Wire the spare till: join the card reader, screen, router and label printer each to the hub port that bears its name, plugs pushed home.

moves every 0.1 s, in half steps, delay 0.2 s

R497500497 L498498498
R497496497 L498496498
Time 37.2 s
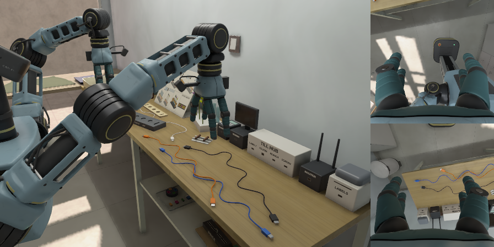C522 R514569423500600500463500593112t519434631i519566631m481566631r481434631e459545380 L428559490500600500537500407112t519566631i519434631m481434631r481566631e358532503

R497488497e502492502 L498488498e502488500
R498476498e502478500 L498476498e502476500
R498462498e502460498 L498462498e502460500
R499450496e501454504 L497448497e502450500
R497438495e501458515 L498438498e505444497
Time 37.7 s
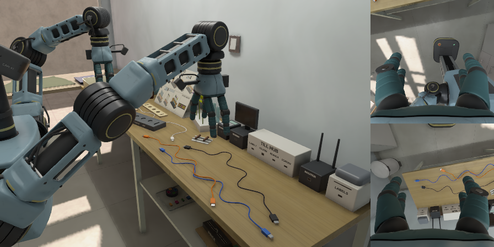C522 R514566424500600500463500593112t519434631i519566631m481566631r481434631e459542380 L428555490500600500537500407112t519566631i519434631m481434631r481566631e358529503

R497434497e503464523 L498434498e505444495
R498440498e502462517 L498440498e505446497
R498446498e502456509 L498444498e502446498
R498450498e502450500 L498448498e502448500
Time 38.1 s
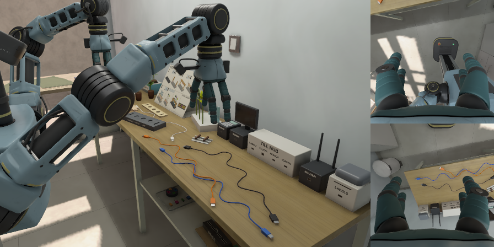C522 R514555423500600500463500593112t519434631i519566631m481566631r481434631e459534382 L428544490500600500537500407112t519566631i519434631m481434631r481566631e358519503

R497448497e502450500 L498446498e502446500
R497446497e502450502 L498446498e502446500
R497446495e500448502 L498446498e502446500
R497446497e500450502 L498446498e502446500
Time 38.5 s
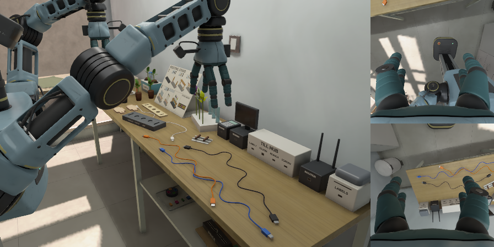C522 R514547424500600500463500593112t519434631i519566631m481566631r481434631e460525382 L428536490500600500537500407112t519566631i519434631m481434631r481566631e358510503

R497448497e500448500 L498446498e502448500
R497446497e501454504 L497444495e502446498
R499448496e502452502 L499448496e502448500
R499446496e501452504 L499446496e502446500
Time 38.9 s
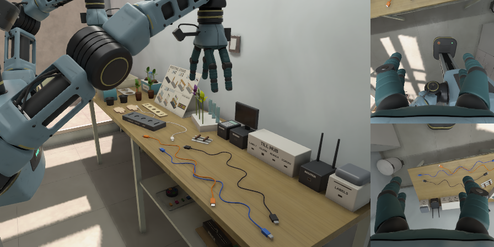C522 R514537424500600500463500593112t519434631i519566631m481566631r481434631e459516382 L428527490500600500537500407112t519566631i519434631m481434631r481566631e358500503

R497448495e500446498 L498446498e502446500
R497448497e500446498 L498448498e502448500
R497452497e500442492 L497452497e502448502
R497460497e500436482 L497460497e499450504
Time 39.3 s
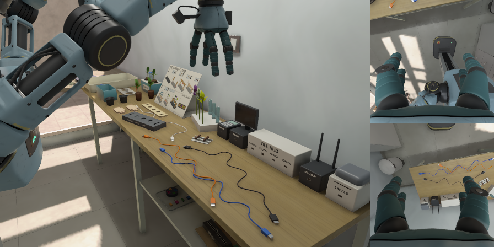C522 R514528423500600500463500593112t519434631i519566631m481566631r481434631e459506382 L428518490500600500537500407112t519566631i519434631m481434631r481566631e358491503

R497472495e502452484 L498470498e499464504
Re502476492
hold
hold
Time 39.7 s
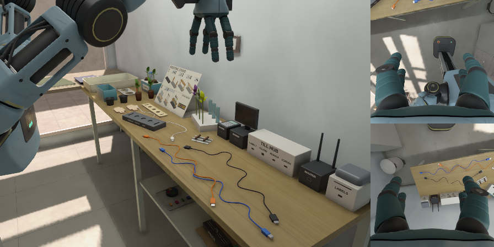C522 R514521423500600500463500593112t519434631i519566631m481566631r481434631e459497379 L428511490500600500537500407112t519566631i519434631m481434631r481566631e358484504

hold
R497498497
hold
hold
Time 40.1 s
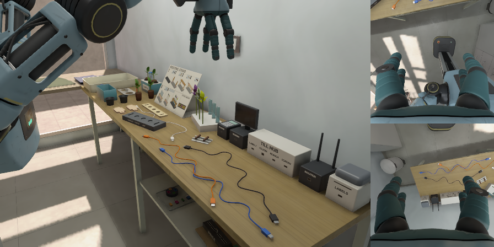C522 R514521423500600500463500593112t519434631i519566631m481566631r481434631e459497379 L428511490500600500537500407112t519566631i519434631m481434631r481566631e358484503

hold
hold
hold
hold
L497498497
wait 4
L500500498498498500500
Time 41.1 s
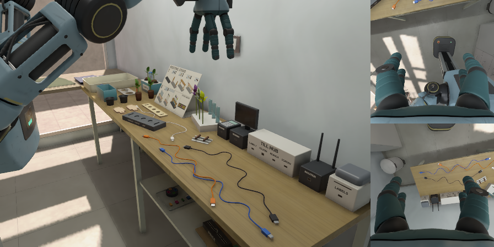C522 R514521423500600500463500593112t519434631i519566631m481566631r481434631e459497380 L428511490500600500537500407112t519566631i519434631m481434631r481566631e358484503

L502504500495496497500
L505512505487490493500e490508508
L508522508478484489500e483512513
L511530513468476487500e476518517
L515536516458470485500e470526524
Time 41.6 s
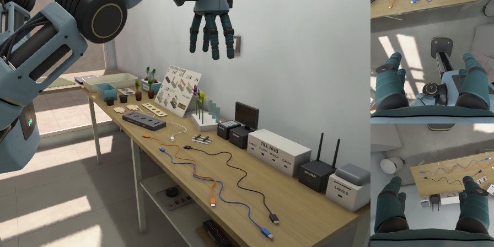C522 R514521423500600500463500593112t519434631i519566631m481566631r481434631e459497380 L429514491504599491543490410112t519566631i519434631m481434631r481566631e356486505

L523540517449464480500e467534529
L529544519439456478500e462544534
L536548520431448478500e461552538
L542550522422442481500e460562540
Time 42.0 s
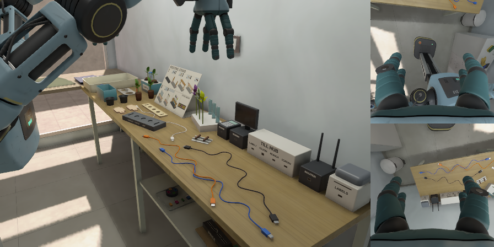C522 R514521423500600500463500593112t519434631i519566631m481566631r481434631e459497380 L433520494518593467557463427112t519566631i519434631m481434631r481566631e350491510

L550550523414436483500e462570541
L556552527405432485500e464576541
L559554531400430488500e467580538
L559562538399428494500e472582535
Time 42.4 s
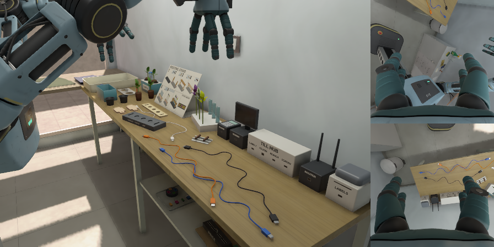C522 R514521424500600500463500593112t519434631i519566631m481566631r481434631e459497380 L444529498549558435570429488112t519566631i519434631m481434631r481566631e343503517

L558574542399428504500e479584532
L556592545397426514500e485586529
L551614546393424529500e490580525
L543640546385420548500e498576520
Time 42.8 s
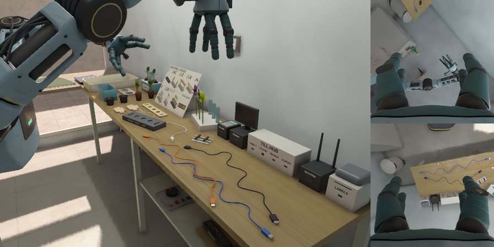C522 R514521424500600500463500593112t519434631i519566631m481566631r481434631e459497379 L455542506577519439560447559112t519566631i519434631m481434631r481566631e339518523

L532664542370418569500e502570517
L521684533352414586500e507570516
L513696523337406599500e515570518
L506698511331400604500e531566519
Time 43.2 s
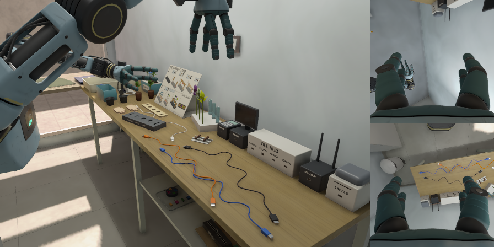C522 R514521424500600500463500593112t519434631i519566631m481566631r481434631e459497380 L461566514593515465532520593112t519566631i519434631m481434631r481566631e339531526

L499684494342396602500e547558521
L491660475363398599500e559550521
L480630461390404596500e565542521
Re501494494 L467600454414412593500e574524518
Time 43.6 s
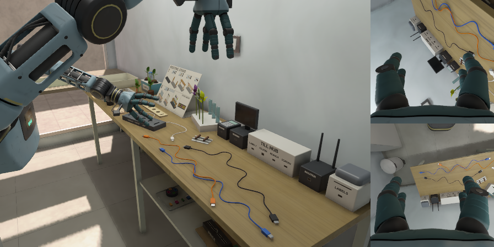C522 R514521424500600500463500593112t519434631i519566631m481566631r481434631e459498380 L462603515582557491445582518112t519566631i519434631m481434631r481566631e345541529

L454574451435422588500e576508519
L440552456454428586500e575494515
L430536464470434581500e571486512
L428518474484442572500e559480509
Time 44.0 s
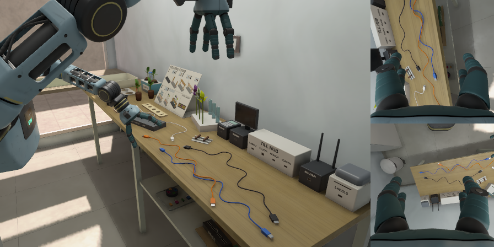C522 R514521423500600500463500593112t519434631i519566631m481566631r481434631e459497379 L453617507546589493418539458112t519566631i519434631m481434631r481566631e357544532

L433504481494452562500e554480506
L439494488500460553500e546480504
L450490495503468544500e539482500
Re499502504 L462490498505476532500e531484501
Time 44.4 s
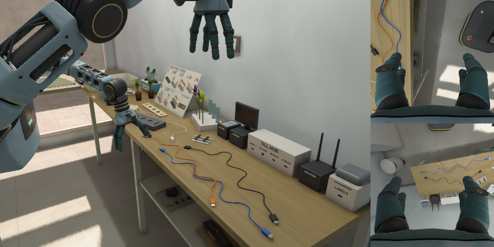C522 R514521424500600500463500593112t519434631i519566631m481566631r481434631e459497379 L440618504512599497426507434112t519566631i519434631m481434631r481566631e365541533

L475492501503484521500e518488500
hold
L494496499
hold
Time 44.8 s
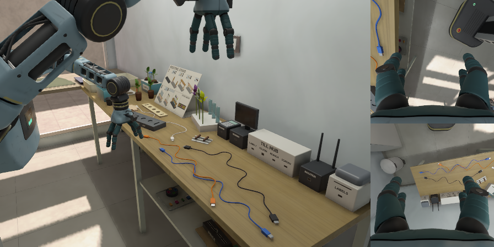C522 R514521424500600500463500593112t519434631i519566631m481566631r481434631e459497380 L436617504500600499432500427112t519566631i519434631m481434631r481566631e369539533

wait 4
L499498496
hold
hold
hold
L498498498
hold
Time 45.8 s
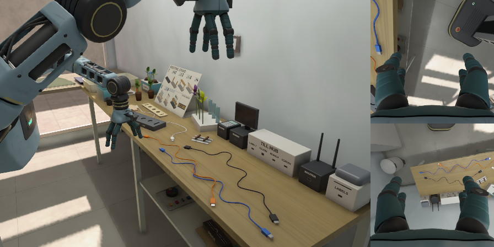C522 R514521424500600500463500593112t519434631i519566631m481566631r481434631e459497380 L436617504500600499432500427112t519566631i519434631m481434631r481566631e369539533

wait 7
R497502497
R497510505505496503500
R493528521514486509500
R490552545529474519500
R480572569547464529500
R467582593565458537500e539534470
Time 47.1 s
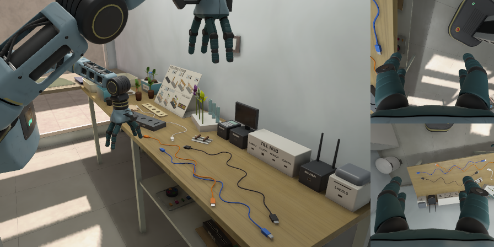C522 R513525428495600507456492590112t519434631i519566631m481566631r481434631e461498378 L436617504500600499432500427112t519566631i519434631m481434631r481566631e369539533

R450578614585460543500e546540461
R437560625601470551500e548552451
R436534623614488558500e555564438
R456506607618516567500e554574422
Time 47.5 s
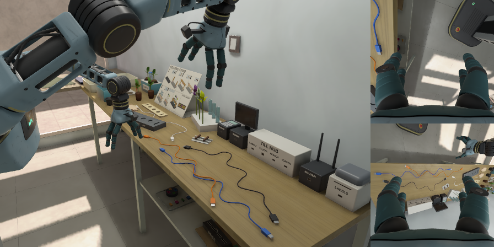C522 R506539448466583544446444563112t519434631i519566631m481566631r481434631e468505372 L436617504500600499432500427112t519566631i519434631m481434631r481566631e369539533

R493492578607548579500e551584407
R543504538585580595500e544590395
R588546493553602610500e530592384
R610608449520612623500e513590376
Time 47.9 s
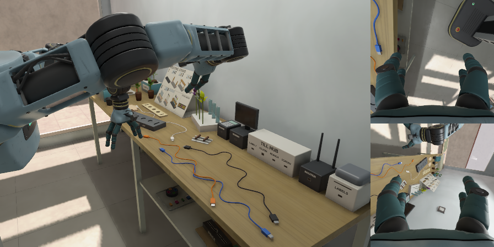C522 R502538465457520588490402518112t519434631i519566631m481566631r481434631e476518358 L436617504500600499432500427112t519566631i519434631m481434631r481566631e369538533

R599672415488610628500e499588377
R558716394462598625500e486576386
R506734382440582612500e477556401
R458724378425564596500e475536421
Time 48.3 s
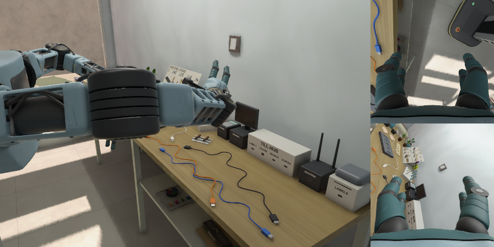C522 R521567452519513597570429496112t519434631i519566631m481566631r481434631e477532337 L436617504500600499432500427112t519566631i519434631m481434631r481566631e369538533

R422698374417546578500e475524437
R404664372413532560500e478510452
R395632366413520548500e480502461
R393600364415514541500e484502470
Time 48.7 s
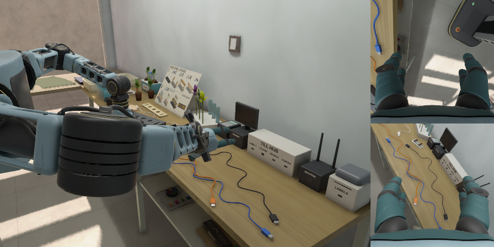C522 R509602429526566571594466498112t519434631i519566631m481566631r481434631e473538323 L436617504500600499432500427112t519566631i519434631m481434631r481566631e369539533

R395574364420508536500e485500476
R400550369426504531500e487500477
R410532378435502526500e489500485
R424516391442500522500e491500486
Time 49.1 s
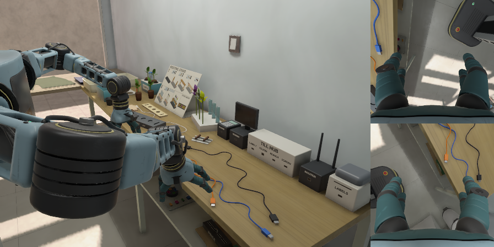C522 R493615408514592537599484503112t519434631i519566631m481566631r481434631e469539317 L436617504500600499432500427112t519566631i519434631m481434631r481566631e369538533

R436506408451498518500e494500490
R451500428462498514500
R466498449471498510500
R480498469
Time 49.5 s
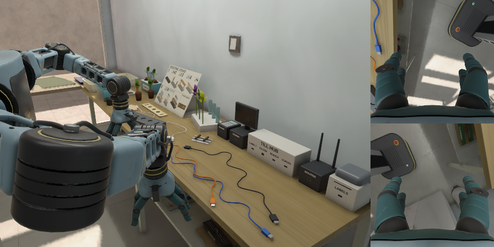C522 R480617390502600508600497506112t519434631i519566631m481566631r481434631e467539314 L436617504500600499432500427112t519566631i519434631m481434631r481566631e369538533

hold
hold
R500498498498500500500
hold
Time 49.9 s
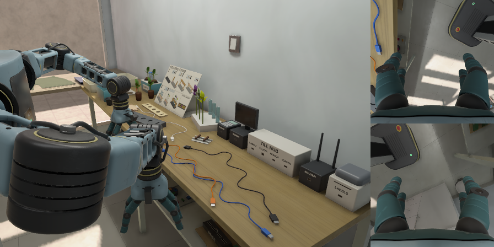C522 R478617386500600500600500507112t519434631i519566631m481566631r481434631e467539314 L436617504500600499432500427112t519566631i519434631m481434631r481566631e369538533

hold
B501500500
R498500500 B505499501
B512499503
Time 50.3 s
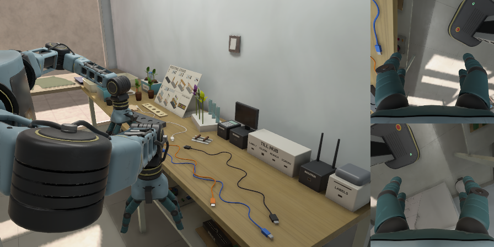C522 R478617386500600500600500507112t519434631i519566631m481566631r481434631e467539314 L436617504500600500432500427112t519566631i519434631m481434631r481566631e369538533

B521498506
B529497507
B536496509
B542496510
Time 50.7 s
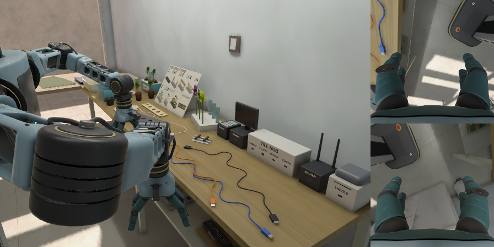C522 R485617390500600500600500508112t519434631i519566631m481566631r481434631e476539318 L442617507500600500433500426112t519566631i519434631m481434631r481566631e375538535

B548495512
B552495513
B555495514
B557495514
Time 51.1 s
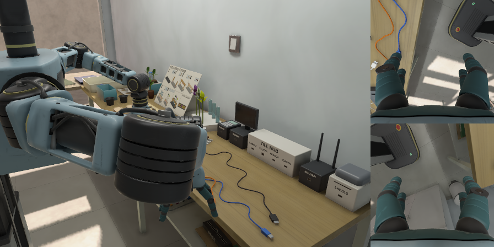C522 R508617401500600500599500512112t519434631i519566631m481566631r481434631e498539327 L460617516500600500436500423112t519566631i519434631m481434631r481566631e390538541

B559494515
B559494515
B558494515
B556495514
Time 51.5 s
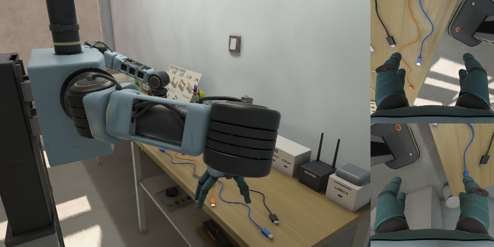C522 R532617414500600500599500516112t519434631i519566631m481566631r481434631e525539339 L479617527500600499439500421112t519566631i519434631m481434631r481566631e407538548

B553495513
B548495512
B543496510
B536496509
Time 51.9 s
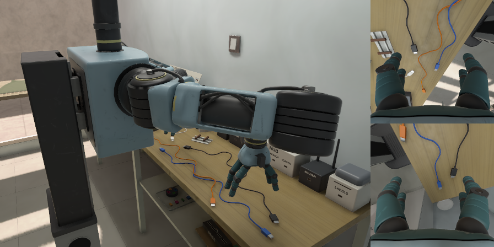C522 R550617425500600500598500520112t519434631i519566631m481566631r481434631e549539352 L494617536500600499442499419112t519566631i519434631m481434631r481566631e423538556

B530497507
B522498506
B514499504
B506499502
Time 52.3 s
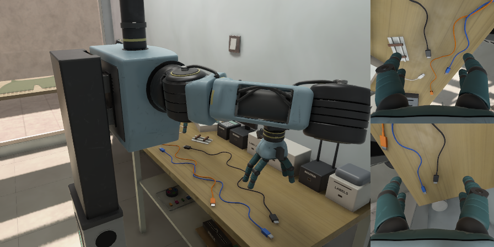C522 R563617433500600500598500522112t519434631i519566631m481566631r481434631e562539360 L503617542500600499444500417112t519566631i519434631m481434631r481566631e432538561

hold
hold
hold
hold
